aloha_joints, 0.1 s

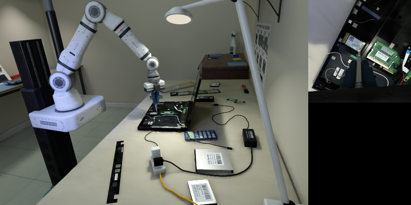R joints -25 32 112 0 36 -111, 507 209 94, 0 0 -100, 69 72 0, 11. Torso joints 454. Base. Camera 962 -798 505, -39 85 -35, 92 39 -9
[-0.437, 0.558, 1.952, 0.003, 0.627, -1.940, 0.10, 0.454, 0.000, 0.000, 0.000]

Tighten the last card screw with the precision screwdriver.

[-0.443, 0.560, 1.949, -0.007, 0.625, -2.450, 0.00, 0.454, 0.000, 0.000, 0.000]
